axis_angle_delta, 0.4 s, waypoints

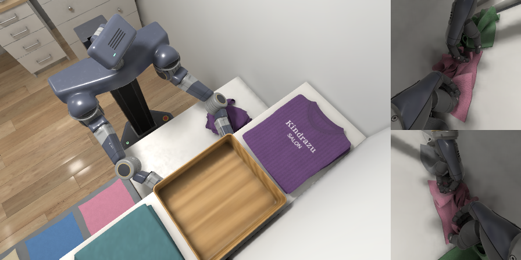R 713 10 23, 0 0 -100, 65 76 0, 28, tips 15 25 124, 21 68 126, 4 68 125, -12 69 122, -28 71 109. L 700 145 14, 0 0 -100, -81 58 0, 0, tips 15 -50 119, 21 -56 123, 4 -57 123, -12 -58 122, -28 -60 109. Base. Camera 738 -99 1286, -30 22 -93, 59 81 0

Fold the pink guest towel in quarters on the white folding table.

right position: 0.1 0.0 0.0; rotation: -0.73 0.66 -0.18 0.2; gripper: 2.9; thumb: 0.0 0.0 0.0; index: 0.1 0.0 0.0; middle: -0.1 0.1 0.1; ring: 0.0 0.0 0.0; little: 0.0 0.0 0.0
left position: 0.0 0.0 0.0; rotation: 0.26 0.96 0.06 0.3; thumb: 0.1 0.7 0.3; index: 0.0 0.1 0.1; middle: 0.0 0.0 0.2; ring: 0.0 0.2 0.0; little: 0.0 0.2 0.0
base: 0.0 0.0 0.0
